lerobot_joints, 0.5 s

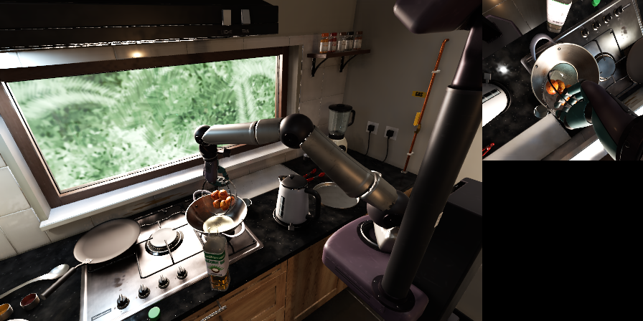R joints -40 52 -15 50 2 80 -79, 589 270 262, 24 -68 -69, -21 65 -73, 0, tips 16 40 123, 27 55 124, 4 51 125, -12 52 118, -26 59 109. Torso joints 786. Base. Camera -193 620 790, 78 -43 -46, -51 -86 -5
{"j1.pos": -39.9, "j2.pos": 51.9, "j3.pos": -15.0, "j4.pos": 50.1, "j5.pos": 2.4, "j6.pos": 80.0, "j7.pos": -78.9, "grip.pos": 0, "thumb_x.pos": 16.1, "thumb_y.pos": 39.8, "thumb_z.pos": 123.4, "index_x.pos": 26.9, "index_y.pos": 55.4, "index_z.pos": 124.3, "middle_x.pos": 4.4, "middle_y.pos": 51.1, "middle_z.pos": 124.9, "ring_x.pos": -11.6, "ring_y.pos": 52.3, "ring_z.pos": 118.4, "little_x.pos": -25.9, "little_y.pos": 58.5, "little_z.pos": 109.0, "t1.pos": 785.8, "forward.pos": 0.0, "left.pos": 0.0, "turn_left.pos": 0.0}

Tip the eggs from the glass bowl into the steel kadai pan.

{"j1.pos": -48.1, "j2.pos": 58.0, "j3.pos": -19.7, "j4.pos": 43.2, "j5.pos": -6.9, "j6.pos": 85.8, "j7.pos": -74.7, "grip.pos": 0, "thumb_x.pos": 12.4, "thumb_y.pos": 74.0, "thumb_z.pos": 104.0, "index_x.pos": 20.2, "index_y.pos": 37.0, "index_z.pos": 115.0, "middle_x.pos": 4.4, "middle_y.pos": 44.2, "middle_z.pos": 121.0, "ring_x.pos": -10.8, "ring_y.pos": 43.4, "ring_z.pos": 113.3, "little_x.pos": -27.6, "little_y.pos": 54.7, "little_z.pos": 108.0, "t1.pos": 786.0, "forward.pos": 0.0, "left.pos": 0.0, "turn_left.pos": 0.0}
